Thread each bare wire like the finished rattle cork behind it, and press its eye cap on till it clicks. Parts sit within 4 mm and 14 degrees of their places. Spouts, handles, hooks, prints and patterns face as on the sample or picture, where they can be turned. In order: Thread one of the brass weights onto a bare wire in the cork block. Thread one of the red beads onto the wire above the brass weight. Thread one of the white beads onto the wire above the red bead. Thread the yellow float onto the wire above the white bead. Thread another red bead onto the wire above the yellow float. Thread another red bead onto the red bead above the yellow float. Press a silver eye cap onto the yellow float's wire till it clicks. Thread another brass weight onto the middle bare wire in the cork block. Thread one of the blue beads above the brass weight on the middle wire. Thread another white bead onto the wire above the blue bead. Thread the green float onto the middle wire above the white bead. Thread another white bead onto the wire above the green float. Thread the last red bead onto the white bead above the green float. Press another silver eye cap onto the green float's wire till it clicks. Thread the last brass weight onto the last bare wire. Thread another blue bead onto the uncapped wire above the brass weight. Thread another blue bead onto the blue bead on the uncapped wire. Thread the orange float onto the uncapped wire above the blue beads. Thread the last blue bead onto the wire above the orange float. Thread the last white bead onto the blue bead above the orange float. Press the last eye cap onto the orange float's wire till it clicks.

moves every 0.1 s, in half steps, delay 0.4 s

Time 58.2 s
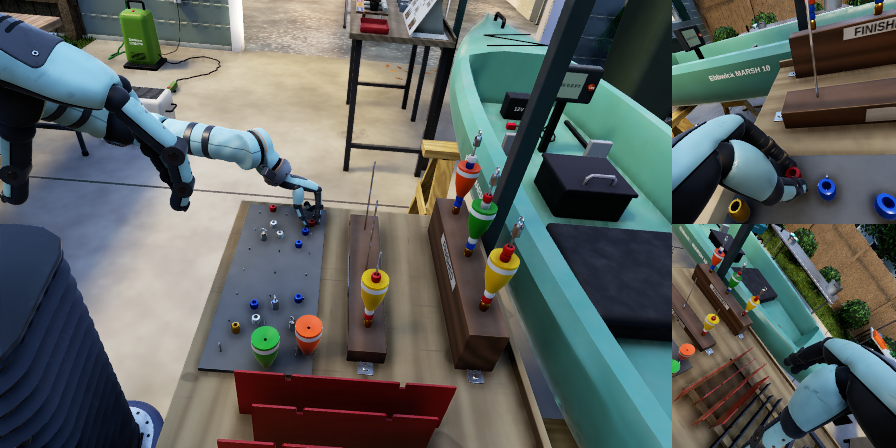C539 R463547311500600500599500514080t513490603i518589604m503590605e408519241 L497655440523586456412500453005t513476605i514452606m505464562e393616463

L499480496t499502502i499497502m500500503
L503466490t500500501i500499501
L505454481t500498501
L511444466t500496500
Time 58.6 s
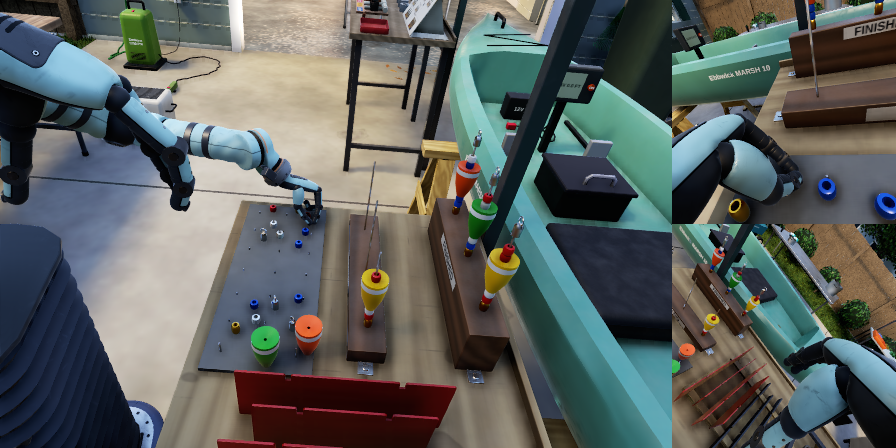C539 R463547311500600500599500514080t513490603i518589604m503590605e408519241 L497655440523586456412500453000t513468603i515459604m505464558e393616463

L508460471t500496500i500501500
Lt500496500i500501500
L498496498t500496499i500504499
Lt501492497i501508497m500500498
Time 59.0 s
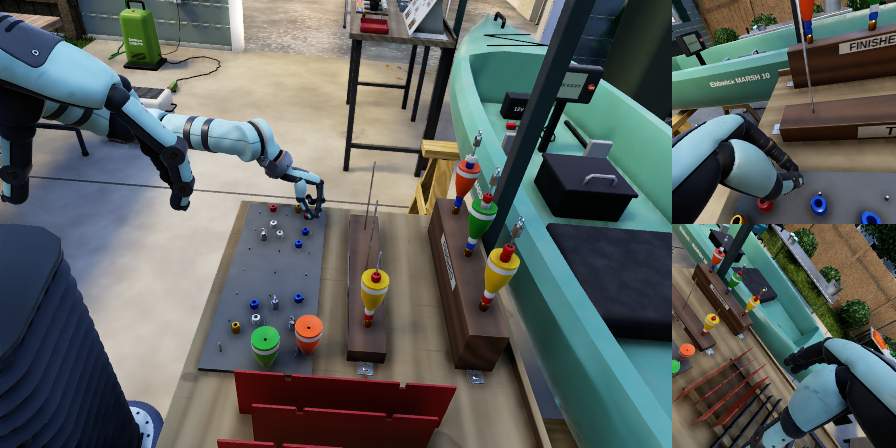C539 R463547311500600500599500514080t513490603i518589604m503590605e408519241 L498648437524587456412500453000t513468604i514457605m505464562e394615463

L490496512t501497498i501504498m500500499
L481496525t500508500i499492501
L475498534500490500500t500517500i499481500m500500501
L469500539500476500500t500519500i499479500m500500502
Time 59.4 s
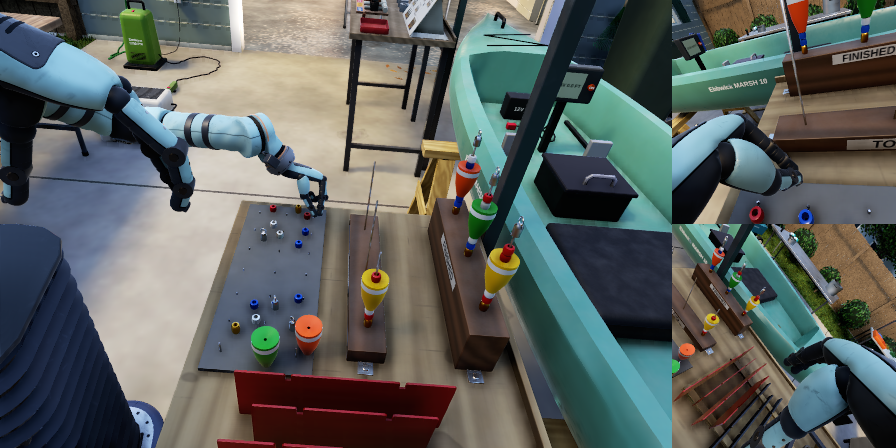C539 R464547311500600500599500514080t513490603i518589604m503590605e408519241 L499644434524587456412500453000t513466605i514457605m505464562e396614463

L467502539500470500500
L469504537500468500500t500507500
L474514530502470500500
L483522521502472500500
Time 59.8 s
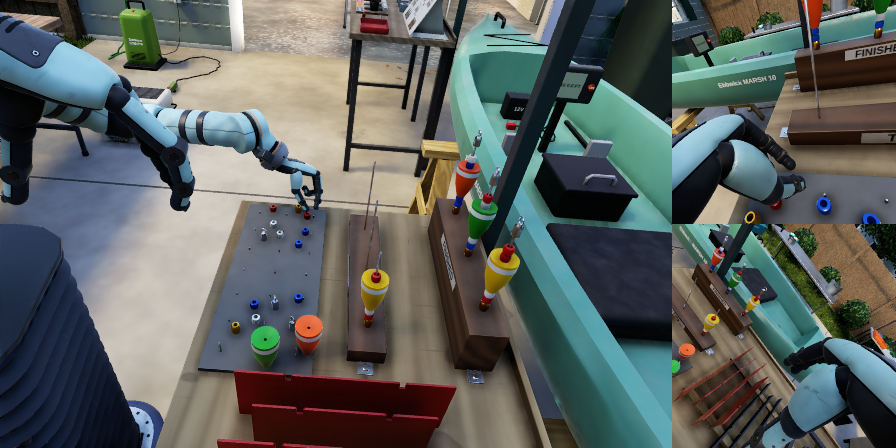C539 R463547311500600500599500514080t513490603i518589604m503590605e408519241 L495644440526586457415500448008t513476604i513446606m505464561e393614465

L490516512500482500500
hold
L498500498500498500500
L498498498
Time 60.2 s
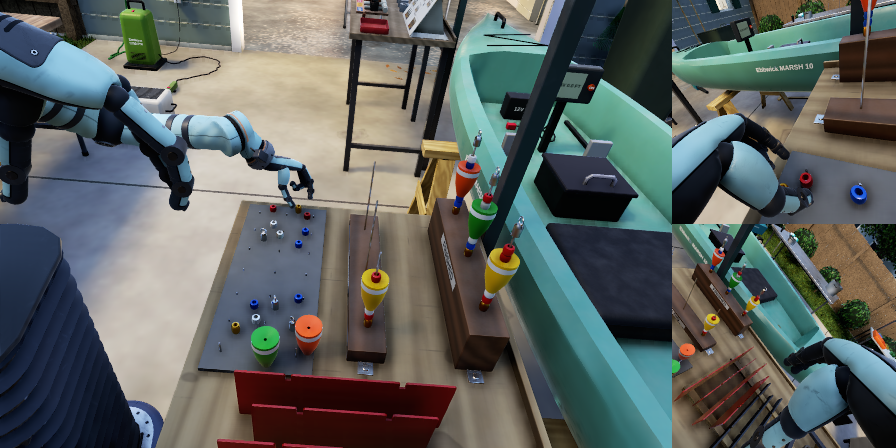C539 R463547311500600500599500514080t513490603i518589604m503590605e408519241 L490647448535587465429500430024t513486604i513435605m505464563e385618465

Lt500498500
L507506495t500494500i500504500
L519518489
L521520489t500495500i500504500
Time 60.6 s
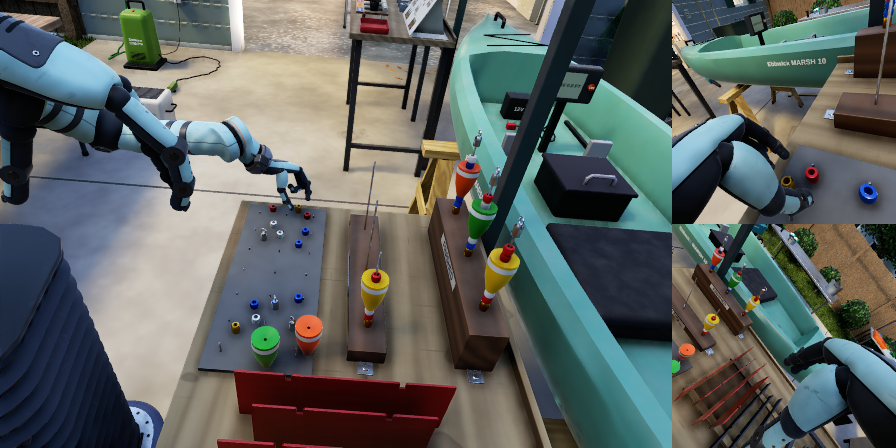C539 R464547311500600500599500514080t513490603i518589604m503590605e408519241 L489649449537586466433500426024t513486604i513435605m505464563e384620463

L515520492t500496500i500504500
L507514495t500496500i500504500
L504508497t500496500i500504500
Lt500496500i500504500
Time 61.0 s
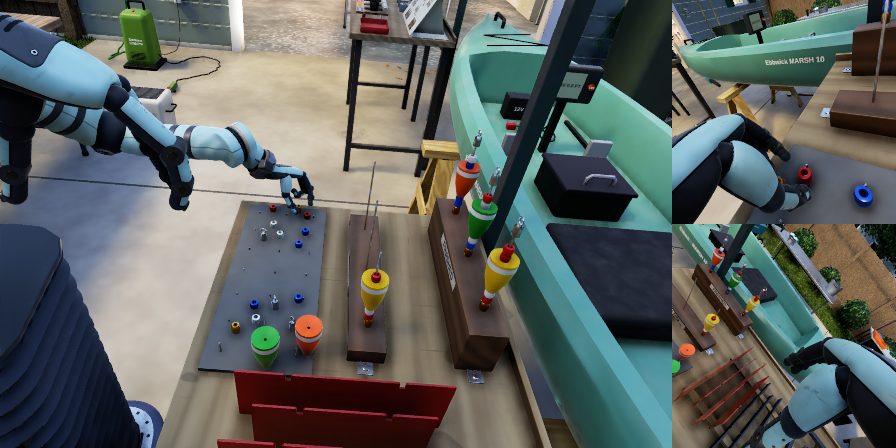C539 R463547311500600500599500514080t513490603i518589604m503590605e408519241 L492652447537587466433500425018t513481604i513439605m505464563e386621462

L498498500t500496500i500504500
Lt500496500i500504500
Lt500496500i500504500
Lt500496500i500504500
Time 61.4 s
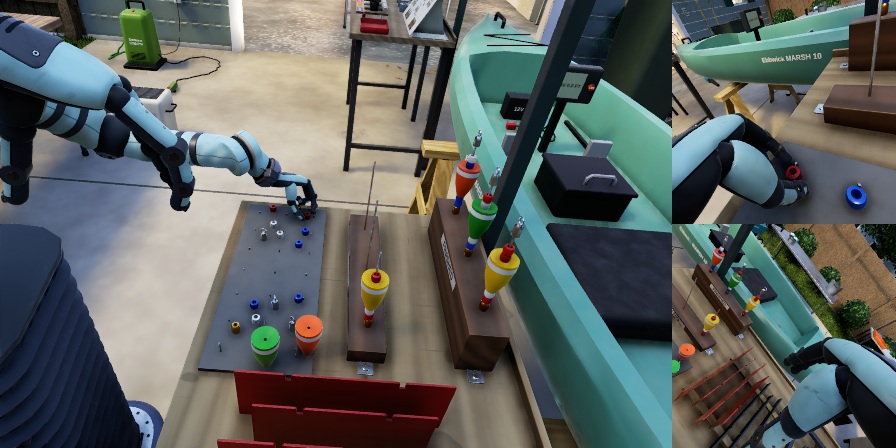C539 R463547311500600500599500514080t513490603i518589604m503590605e408519241 L494655446537587466433500425011t513477605i513443605m506464563e388622459

Lt500495500i500505500
Lt500498499i500503499
Lt500494498i501506498m500500498
Lt501490496i502510496m500500497
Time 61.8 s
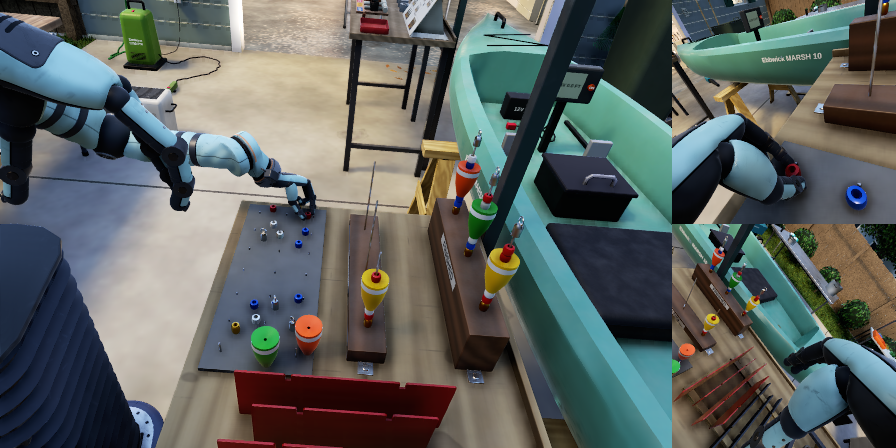C539 R463547311500600500599500514080t513490603i518589604m503590605e408519241 L494655446537587467433500425005t513473605i513447605m506464563e388622459

Lt501489496
Lt501489497i502510497m500500497
L498498500t501489497i501510497m500500497
hold
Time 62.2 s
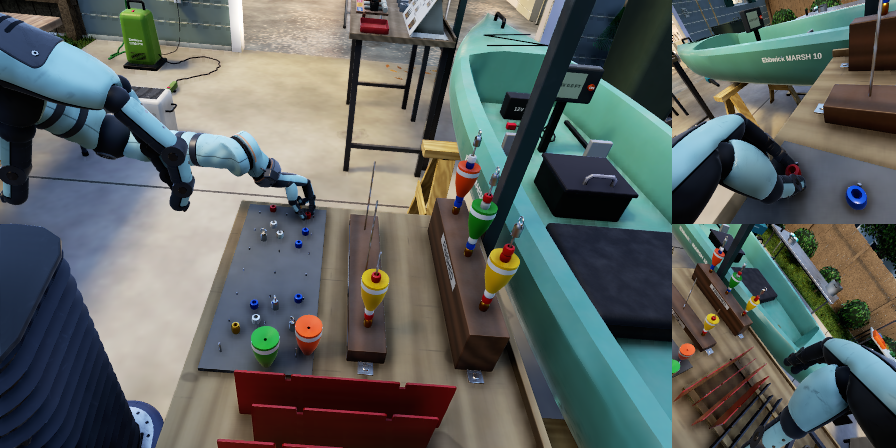C539 R463547311500600500599500514080t513490603i518589604m503590605e408519241 L494655446537587467433500425004t513472605i513449605m506463562e388622459

Lm500500497
hold
hold
L500490498m500500498
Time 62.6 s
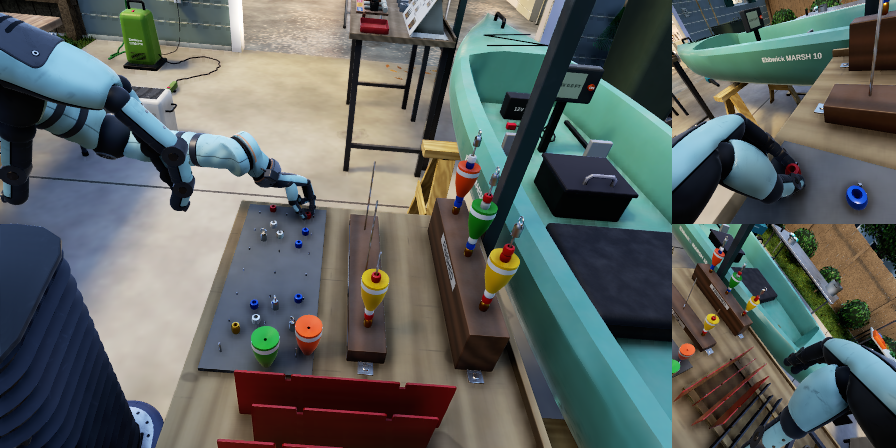C539 R463547311500600500599500514080t513490603i518589604m503590605e408519241 L494656446537587467433500425002t513471604i513449605m506463558e388622459

L499480496
L504466487500502500500
L508454473500504500500m500499498
L515444451500508500500
L523436434500510500500e544486486
